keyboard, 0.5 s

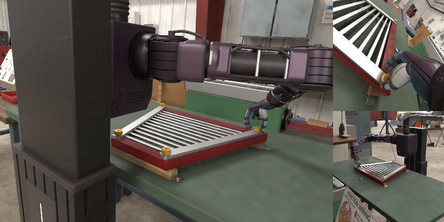R 343 262 801, 1 100 -1, -62 1 78, 35, tips 8 12 105, 20 60 105, 5 60 106, -8 34 55, -18 33 50. Base. Camera 335, 2 27 96, 100 -7 0

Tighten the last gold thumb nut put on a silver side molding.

> d13 s2 x7 thumb 0 1 0 middle 0 1 0
